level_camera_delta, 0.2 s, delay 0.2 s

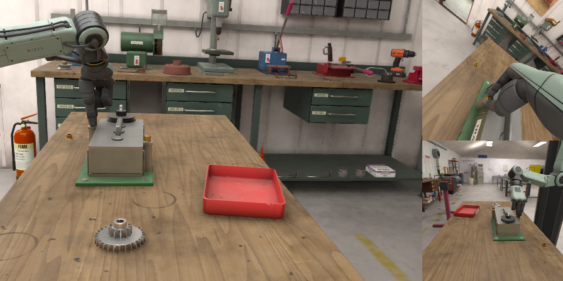R -299 260 1112, 1 100 0, -10 0 100, 3, tips 19 40 148, 21 70 150, 8 54 75, -13 52 67. Base. Camera 364, 1 26 96, 100 -6 0

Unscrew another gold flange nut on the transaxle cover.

R499499499499422501498t502511497i502485495m500500500r500500500 B500500500
